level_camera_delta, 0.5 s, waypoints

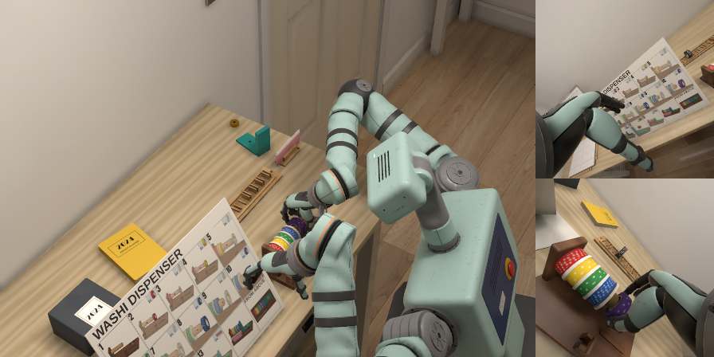R 48 1461 1339, 0 100 0, -83 0 55, 26, tips 13 13 105, 12 66 105, 5 37 53. L 1 1217 961, 0 100 0, 95 0 -32, 81, tips 13 10 103, 18 -89 104, 3 -90 105. Base. Camera 1533, -1 70 71, 100 1 0

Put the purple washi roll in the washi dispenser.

R490499485500500500485t500511498i501488498m500500500 L500500500 B500500500
